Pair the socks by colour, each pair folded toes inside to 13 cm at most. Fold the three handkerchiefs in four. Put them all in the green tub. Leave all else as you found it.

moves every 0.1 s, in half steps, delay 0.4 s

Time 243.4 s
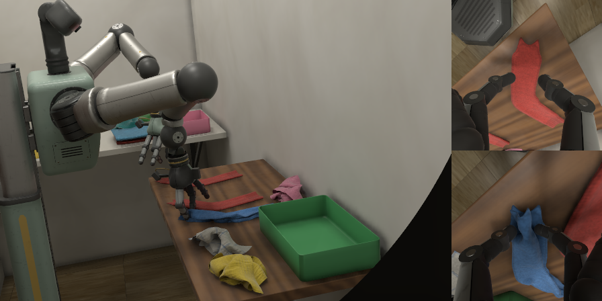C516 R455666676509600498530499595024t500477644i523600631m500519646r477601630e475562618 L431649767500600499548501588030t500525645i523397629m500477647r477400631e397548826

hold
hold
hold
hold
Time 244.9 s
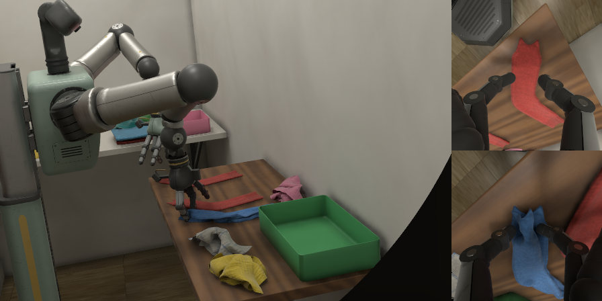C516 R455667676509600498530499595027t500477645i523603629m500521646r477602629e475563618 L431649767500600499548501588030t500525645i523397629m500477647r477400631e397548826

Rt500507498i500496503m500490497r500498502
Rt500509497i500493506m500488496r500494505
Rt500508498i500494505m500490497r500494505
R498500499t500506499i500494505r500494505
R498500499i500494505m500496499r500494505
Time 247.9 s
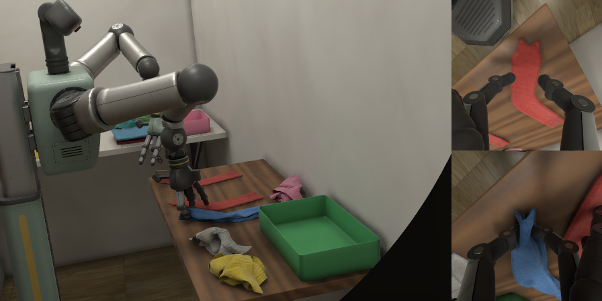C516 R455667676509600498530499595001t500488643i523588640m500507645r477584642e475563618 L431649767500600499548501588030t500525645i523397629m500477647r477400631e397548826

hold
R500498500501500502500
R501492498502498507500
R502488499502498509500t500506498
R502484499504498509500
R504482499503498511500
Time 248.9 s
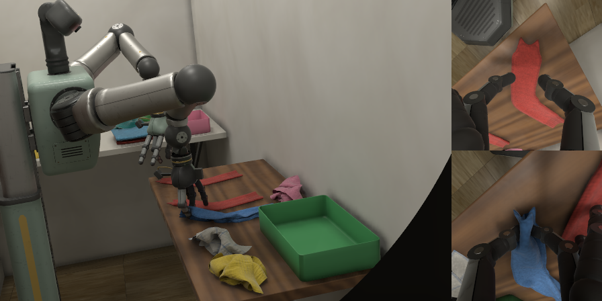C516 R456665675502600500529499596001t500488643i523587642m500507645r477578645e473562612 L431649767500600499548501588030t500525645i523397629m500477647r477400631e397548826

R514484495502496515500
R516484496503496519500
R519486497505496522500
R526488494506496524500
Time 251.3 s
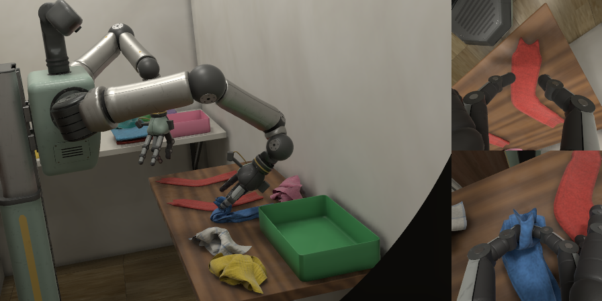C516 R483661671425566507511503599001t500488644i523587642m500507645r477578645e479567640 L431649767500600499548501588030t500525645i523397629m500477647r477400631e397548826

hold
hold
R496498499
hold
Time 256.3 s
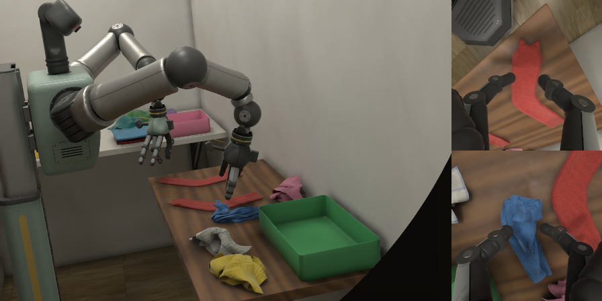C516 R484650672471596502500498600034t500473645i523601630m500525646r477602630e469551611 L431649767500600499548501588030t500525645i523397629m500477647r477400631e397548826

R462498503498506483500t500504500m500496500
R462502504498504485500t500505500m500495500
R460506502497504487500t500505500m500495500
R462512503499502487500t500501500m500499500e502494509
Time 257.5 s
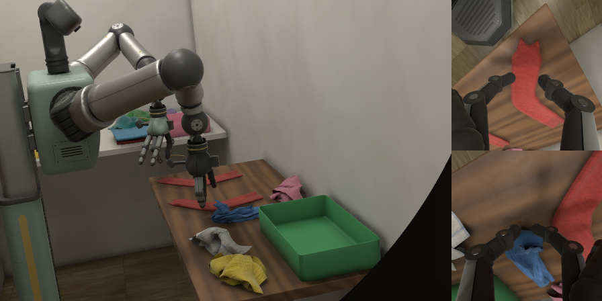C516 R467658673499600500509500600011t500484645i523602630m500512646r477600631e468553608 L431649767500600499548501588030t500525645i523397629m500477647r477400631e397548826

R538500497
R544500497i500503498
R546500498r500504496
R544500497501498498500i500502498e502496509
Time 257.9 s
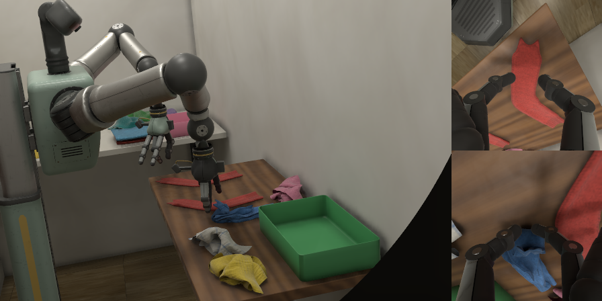C516 R472661673499600500509500600013t500484645i523601631m500514646r477600632e469555608 L431649767500600499548501588030t500525645i523397629m500477647r477400631e397548826

R542500498501496498500e502498507
R539502500501494498500e506512508
R537506499500490500500e509524504
R535506499500488500500e509520506
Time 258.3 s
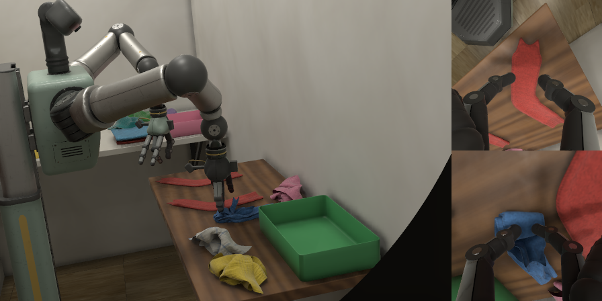C516 R482662672499600500508500600013t500484645i523603629m500514646r477600632e469555608 L431649767500600499548501588030t500525645i523397629m500477647r477400631e397548826

R536506497501490498500
R535504501501490498500
R534500503500488500500t500498500m500502500
R536486505500486500500t500497500m500503500
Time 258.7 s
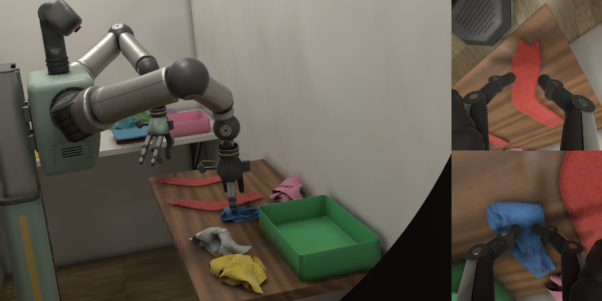C516 R490663672499600500501500600013t500484645i523603629m500514646r477600632e471558609 L431649767500600499548501588030t500525645i523397629m500477647r477400631e397548826

R536472505501484498500t500498500m500502500
R535466507501484498500t500496500m500504500
R533468509500484500500t500498500m500502500
R533478509500486500500t500497500m500504500
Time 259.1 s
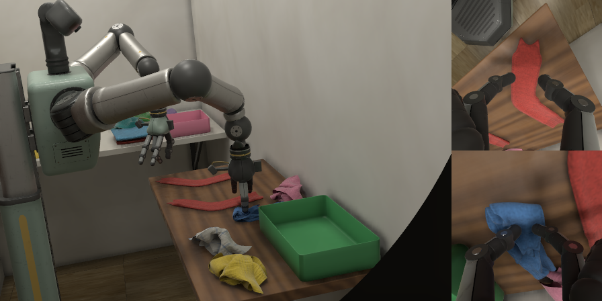C516 R498663673499600500493500600015t500482645i523603629m500515646r477600632e472558612 L431649767500600499548501588030t500525645i523397629m500477647r477400631e397548826

R533488507500488500500t500499500m500502500
R533496507500488500500t500497500m500503500
R531500508501488498500t500498500m500501500e508496531
R529504508499490498500t500497500m500503500
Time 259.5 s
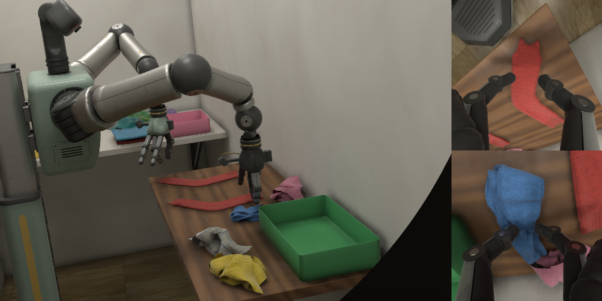C516 R506657674499600500481499598021t500480645i523603629m500519647r477600632e472556615 L431649767500600499548501588030t500525645i523397629m500477647r477400631e397548826

R527504507501492498500
R515502504500494500500
hold
hold
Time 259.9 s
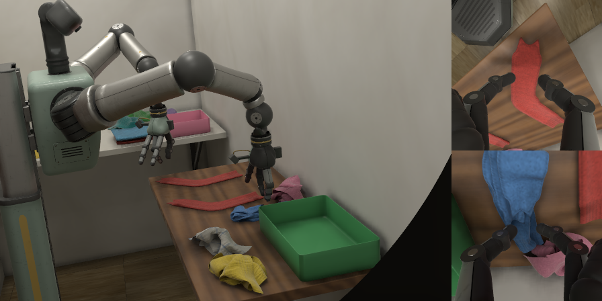C516 R514657676499600500473500596026t500477645i523603629m500521647r477600632e474555621 L431649767500600499548501588030t500525645i523397629m500477647r477400631e397548826

hold
R506498502501498498500
R515500504500496500500
R523502506500494500500e509514523
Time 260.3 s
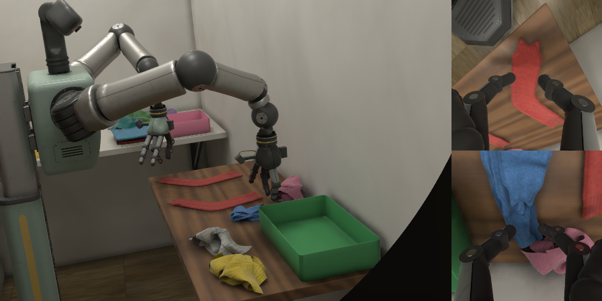C516 R516657677499600500470500595030t500476645i523603629m500523647r477600632e474555623 L431649767500600499548501588030t500525645i523397629m500477647r477400631e397548826

R525502507500492500500e511522521
R525504507500490500500e510520523
R523506506501488498500
R519506505501488498500
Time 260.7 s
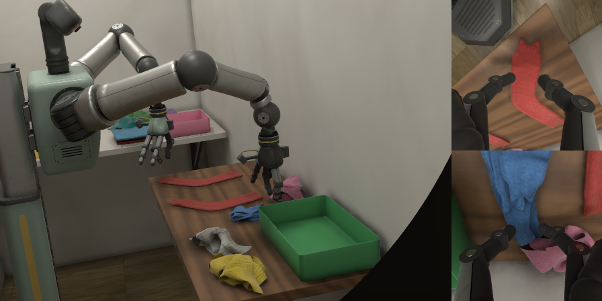C516 R519658677499600500468500595030t500476645i523603629m500523647r477600632e475556625 L431649767500600499548501588030t500525645i523397629m500477647r477400631e397548826

R514506504500490500500
R508510502500492500500
R502512501500494500500
R500512500
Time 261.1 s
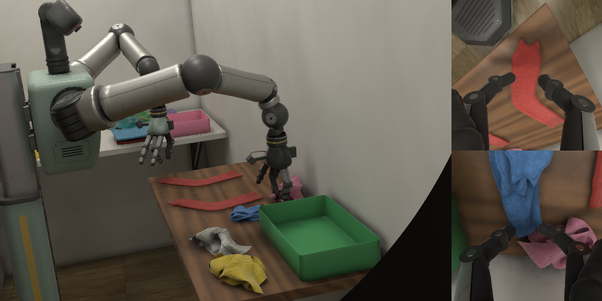C516 R524659679500600500460500592030t500476645i523603629m500523647r477600632e477559629 L431649767500600499548501588030t500525645i523397629m500477647r477400631e397548826

R500510500501498498500
R498510499501496498500
R498508499
R498504499
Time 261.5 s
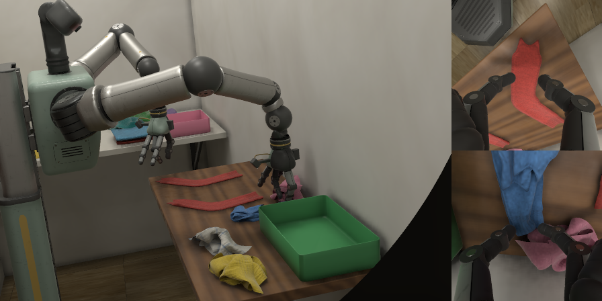C516 R526662679499600500456500590030t500476645i523603629m500523647r477600632e477561631 L431649767500600499548501588030t500525645i523397629m500477647r477400631e397548826

R498500499500500500500
hold
hold
R498502499
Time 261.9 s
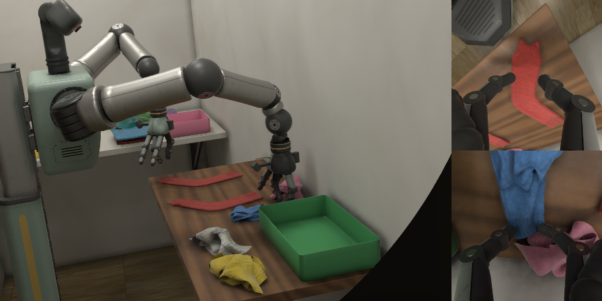C516 R526664679500600500454500589030t500476645i523603629m500523647r477600632e478562631 L431649767500600499548501588030t500525645i523397629m500477647r477400631e397548826

R496504499500498500500
R496508499e504518501
R494508498e504522499
R495508497500498500500e504518501
R497506497
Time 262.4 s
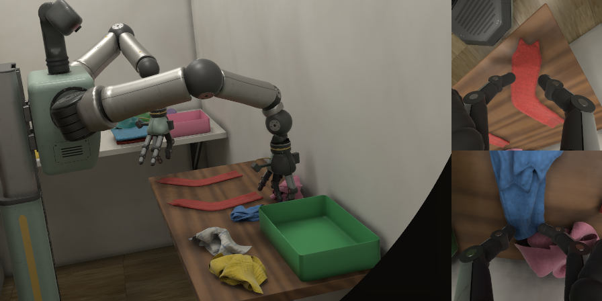C516 R526664679499600500454500589030t500476645i523603629m500523647r477600632e478562631 L431649767500600499548501588030t500525645i523397629m500477647r477400631e397548826

hold
hold
hold
R498500499
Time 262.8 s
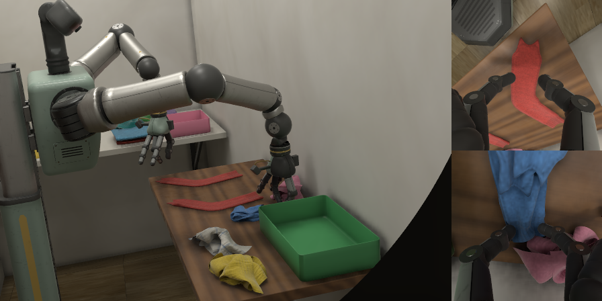C516 R525666679500600500453500588030t500476645i523603629m500523647r477600632e478565630 L431649767500600499548501588030t500525645i523397629m500477647r477400631e397548826

R498502499
R496504499
hold
R498502499
R498504499
Rt500499500
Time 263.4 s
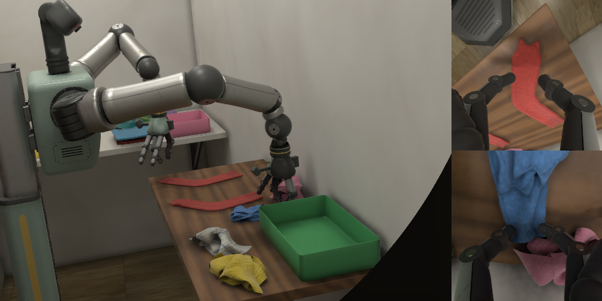C516 R525667679500600500453500588029t500476645i523603629m500523646r477600632e478565630 L431649767500600499548501588030t500525645i523397629m500477647r477400631e397548826

hold
Rt500501500m500499500r500503498
Rt500505499i500498502m500494499r500502499
Rt500508498i500494505m500490497r500498502
Rt500509497i500494505m500488496r500493506
Rt500508498i500494505m500491497r500492507
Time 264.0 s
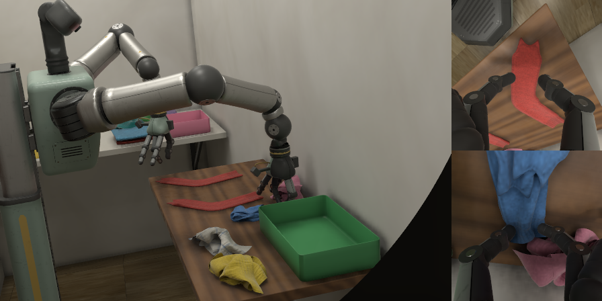C516 R525667679500600500453500588029t500475645i523603629m500522646r477600631e478566630 L431649767500600499548501588030t500525645i523397629m500477647r477400631e397548826

Rt500506499i500494505m500494499r500492506
R498502499i500494505r500494504
Rt500502501i500493505m500500501r500495503
Rt500500501i500497502m500502501r500496503
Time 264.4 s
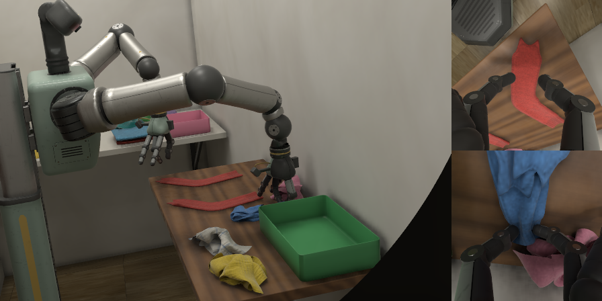C516 R525667679500600500453500588012t500482643i523598633m500512643r477597634e478566630 L431649767500600499548501588030t500525645i523397629m500477647r477400631e397548826

R498502499t500496502i500502499m500507503r500498501
R498504499t500496502i500504497r500500499
Rt500496502i500506495r500505496
Rt500497501i500510492m500502501r500516488
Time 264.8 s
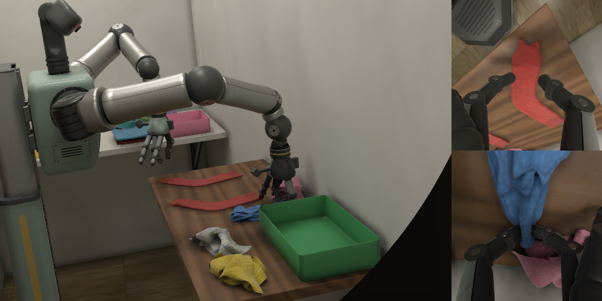C516 R525667679500600500453500588006t500486643i523590639m500510643r477589639e478566630 L431649767500600499548501588030t500525645i523397629m500477647r477400631e397548826

R499504498t500501500i500509493m500496499r500515489
Rt500504499i500504497m500492498r500507495
R499502498t500505499i500496503m500491497r500497502
Rt500505499i500493506m500493498r500493505
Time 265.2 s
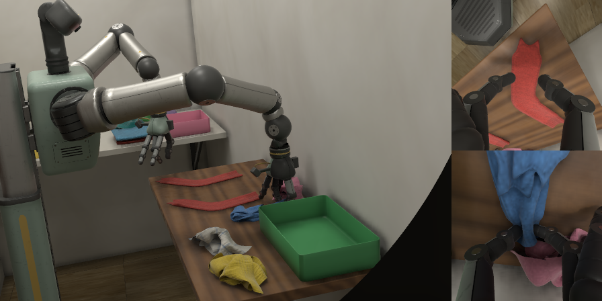C516 R525667679500600500453500588011t500485643i523593638m500514645r477588641e478566630 L430649767500600499548501588030t500525645i523397629m500477647r477400631e397548826

R496502499t500505499i500493505m500494498r500494505
Ri500495504r500493504
Ri500497502m500493498r500493504
R498504499t500505499r500494504
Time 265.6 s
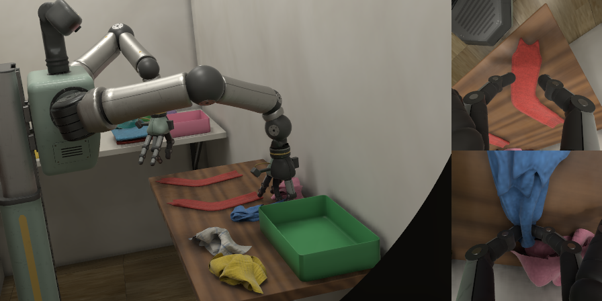C516 R525667679500600500453500588003t500487643i523596635m500508644r477596635e478566630 L431649767500600499548501588030t500525645i523397629m500477647r477400631e397548826

Rr500493504
Ri500498501
Rt500506498m500492497r500497502
R498502499i500497502r500497501
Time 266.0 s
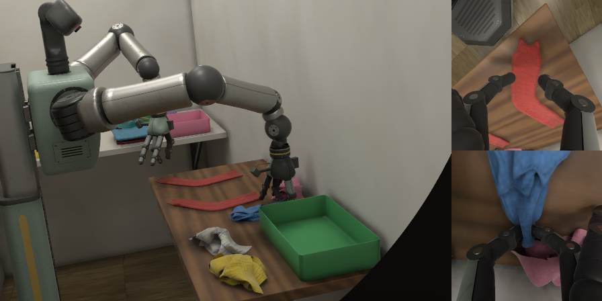C516 R525667679500600500453500588003t500488643i523589640m500508644r477587640e478566630 L431649767500600499548501588030t500525645i523397629m500477647r477400631e397548826

Ri500497502r500498501
R498504499r500499500
Ri500499500r500498501
hold
Ri500499500
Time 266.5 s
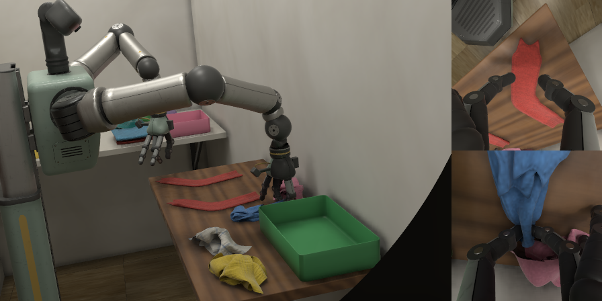C516 R525667679500600500453500588002t500488643i523587641m500508644r477581644e478566630 L431649767500600499548501588030t500525645i523397629m500477647r477400631e397548826

Ri500497501
Ri500496502
Ri500496502r500499500
R496500499501500498500i500496502
R494494498503500497500r500499500
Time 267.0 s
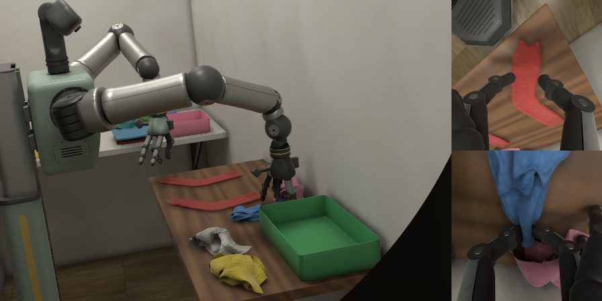C516 R525667679500600500453500588002t500488643i523582643m500508644r477579645e478566630 L431649767500600499548501588030t500525645i523397629m500477647r477400631e397548826

R493486496504502493500r500499500
R491478494504502491500
R489476493505502489500i500499500
R487474493507504487500
R483476494508504486500
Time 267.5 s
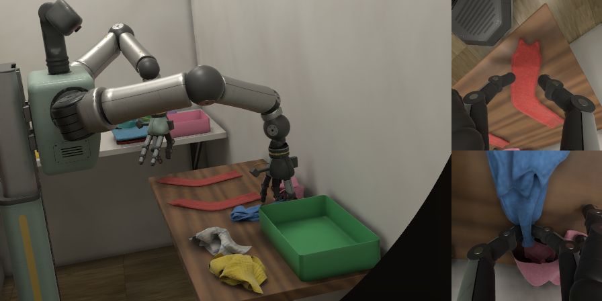C516 R525666679503600501453500588002t500488643i523579645m500508644r477578645e478565627 L431649767499600499548501588030t500525645i523397629m500477647r477400631e397548826

R481478493508504486500
R478480490508504484500
R476482488507506481500
R472482489507508481500
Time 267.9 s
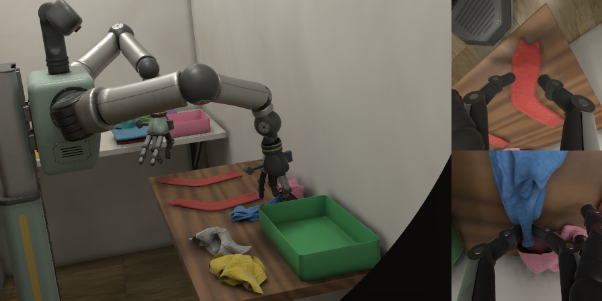C516 R523661678512599506455500589002t500488644i523577645m500508644r477578645e475563617 L431649767500600499548501588030t500525645i523397629m500477647r477400631e397548826

R470484490509508482500
R470488490508508484500
R472492489506506485500
R476492490505504487500
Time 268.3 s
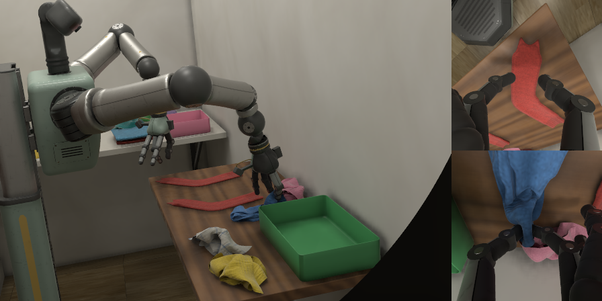C516 R517657675528595511460501592002t500488644i523577645m500508644r477578645e470562606 L431649767500600499548501588030t500525645i523397629m500477647r477400631e397548826

R477494492505504489500
R483496495502504492500e494498490
R492498498501502496500e499496502
hold
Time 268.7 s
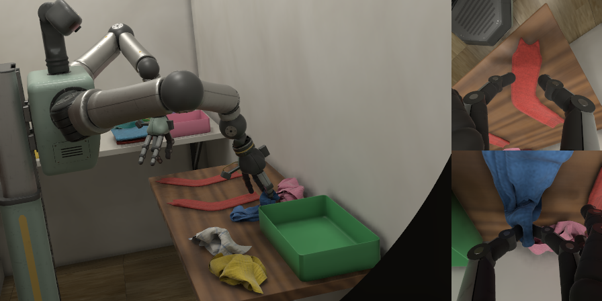C516 R513655674537592514464501593002t500488644i523577645m500508644r477578645e466563597 L431649767500600499548501588030t500525645i523397629m500477647r477400631e397548826

R498500499
hold
hold
R492500498502500494500
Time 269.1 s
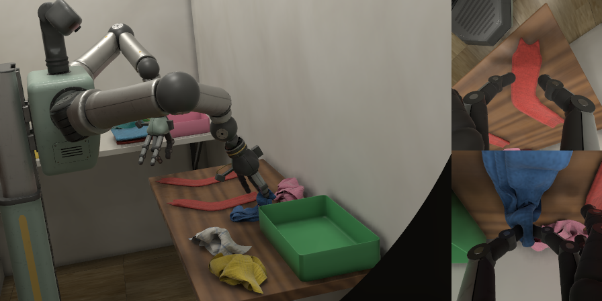C516 R511655673541590515465500594002t500488644i523577645m500508644r477578645e465563596 L431649767499600499548501588030t500525645i523397629m500477647r477400631e397548826

R486500496503502490500
R481502495505504487500
R477502494506504483500
R475506492507504481500
R475506492507504479500
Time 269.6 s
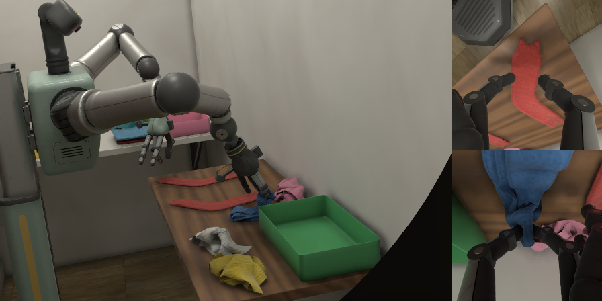C516 R510655673543589515466501594002t500488644i523577645m500508644r477578645e464564594 L431649767500600499548501588030t500525645i523397629m500477647r477400631e397548826

R473506493507504479500
R470508494507504481500
R472508495505504481500e493534486
R473510493505506483500e493538488
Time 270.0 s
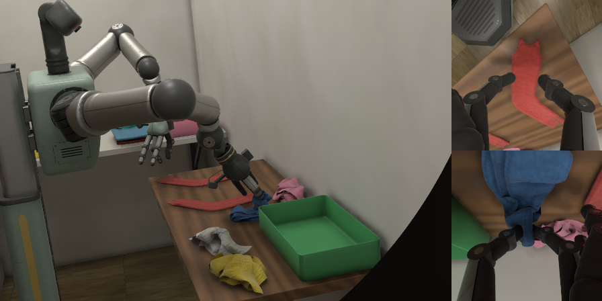C516 R506656672554582518469500595002t500488644i523577645m500508644r477578645e461568589 L431649767500600499548501588030t500525645i523397629m500477647r477400631e397548826

R477510494504504485500
R478508496504504486500
R480508497503504488500
R484506498502502492500
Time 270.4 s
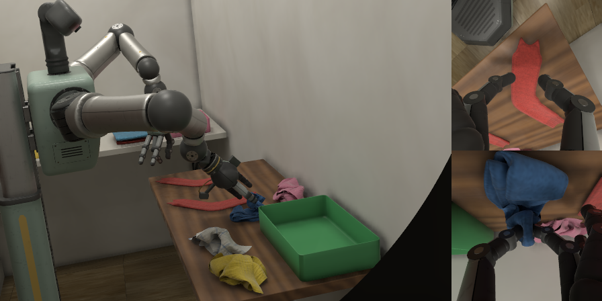C516 R500657670566572520472500596002t500488644i523577645m500508644r477578645e459575586 L431649767500600499548501588030t500525645i523397629m500477647r477400631e397548826

hold
R496498499501500498500
hold
hold
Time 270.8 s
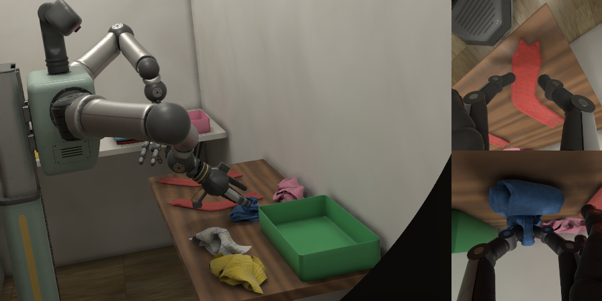C516 R497659669573565519475500597002t500488644i523577645m500508644r477578645e458579584 L431649767500600499548501588030t500525645i523397629m500477647r477400631e397548826

hold
hold
hold
R499500502
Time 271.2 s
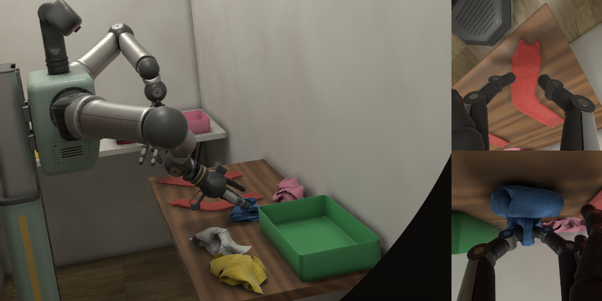C516 R496659669574564519475500597002t500488644i523577645m500508644r477578645e457580583 L431649767500600499548501588030t500525645i523397629m500477647r477400631e397548826

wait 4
R494500498
R492502498t500506498e495510495
Rt500505499m500494498e495510495
R496500499
Rt500502499i500507497m500497499r500507497
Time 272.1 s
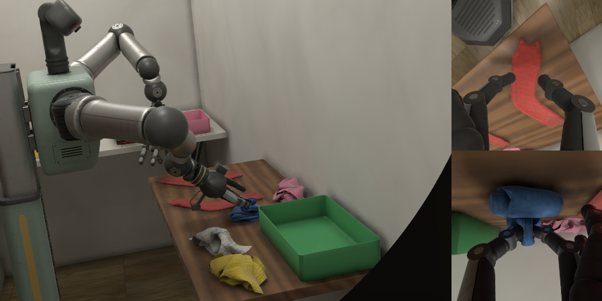C516 R496660670574564519475500597002t500488644i523577645m500508644r477578645e457580583 L431649767500600499548501588030t500525645i523397629m500477647r477400631e397548826

Rt500497500i500514492m500504501r500517491
Rt500493501i500520487m500508502r500519489
Rt500493501m500509502r500515490
Ri500510493m500506501r500509492
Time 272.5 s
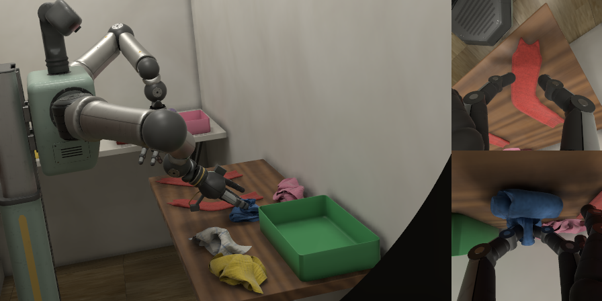C516 R495660669574564519475500597003t500488644i523578645m500508645r477578645e456581582 L431649767500600499548501588030t500525645i523397629m500477647r477400631e397548826

Ri500505496r500506495
Rt500499500i500504497
Rt500499500i500503498m500501500
Rt500496500m500504500
